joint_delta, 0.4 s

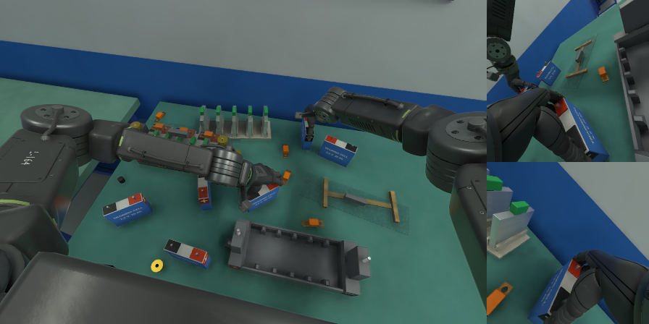R joints 83 14 -117 54 69 -35 53, 691 -89 921, 0 0 -100, 99 14 0, 81, tips 13 -12 102, 18 97 100, 3 95 103, -10 88 102, -24 87 86. L joints 70 39 -103 120 35 -49 50, 411 24 922, 0 0 -100, -65 76 0, 81, tips 13 13 102, 18 -98 100, 3 -95 104, -10 -86 102, -24 -85 87. Torso joints 812. Base. Head 12 55. Camera 124 16 1471, 56 12 -82, 21 -98 0

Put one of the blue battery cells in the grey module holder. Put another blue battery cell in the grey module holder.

R554542509595484455533500t499525503i499475506m501484502r500500500l500500500 L534511532552538441530500t499474503i499529507m501519502r500500500l500500500 B500500500 E501500
